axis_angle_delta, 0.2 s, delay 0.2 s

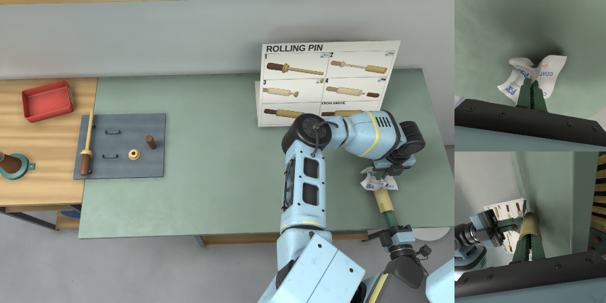R 415 118 42, 71 68 -19, -14 -13 -98, 7. L 493 189 55, -14 -15 -98, 69 -73 1, 4. Base. Camera -76 362 1097, 29 23 -93, 63 -78 0

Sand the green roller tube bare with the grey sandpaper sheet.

right position: 0.1 0.0 -0.1; rotation: 0.79 0.59 -0.17 3.6; gripper: 2.2
left position: -5.3 -4.8 0.7; rotation: 0.95 0.26 0.14 0.4; gripper: 0.6
base: 0.0 0.0 0.0
